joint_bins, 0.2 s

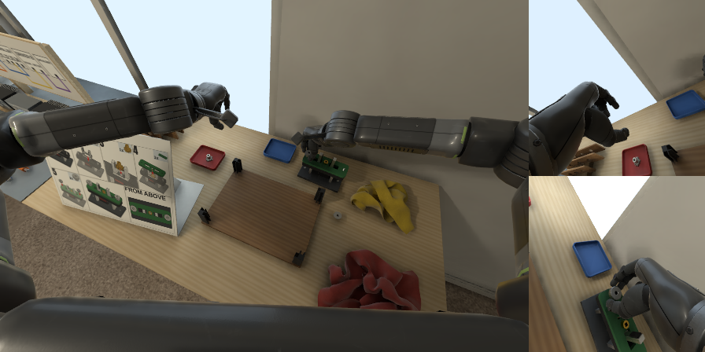R joints 85 38 -106 99 46 -52 67, 526 -129 96, -1 -1 -100, 97 23 -1, 24, tips 15 27 125, 24 66 126, 6 67 126, -9 40 63, -21 39 57. L joints 82 50 -86 121 30 -65 71, 515 130 252, 35 -7 -93, -91 21 -36, 26, tips 15 -18 125, 15 -75 126, 6 -43 74, -10 -40 66, -21 -39 60. Torso joints 344. Base. Head 2 55. Camera 70 3 624, 56 2 -83, 4 -100 0

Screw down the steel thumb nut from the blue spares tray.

152 126 95 117 177 179 58 11 128 130 128 128 126 128 128 126 128 128 128 128 128 128 128 128 128 128 128 128 128 128 69 128 128 128 128 128 128 128 128 128 128 128 128 128 128 128 128 128 128 128 128 128
